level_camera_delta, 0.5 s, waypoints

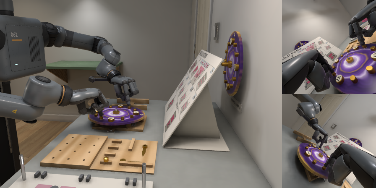R -139 262 760, 44 85 28, 71 -52 47, 0, tips 23 44 81, 24 48 124, 6 44 75, -13 40 67. L -46 263 897, 34 86 -38, -58 51 63, 0, tips 23 -44 81, 23 -47 124, 6 -44 75, -13 -40 67. Base. Camera 313, 0 25 97, 100 0 0

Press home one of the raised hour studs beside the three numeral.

R500507500500500500500t500500500i500499500m500500500r500500500 L500507500500500500500t500499500i500501500m500500500r500500500 B500500500
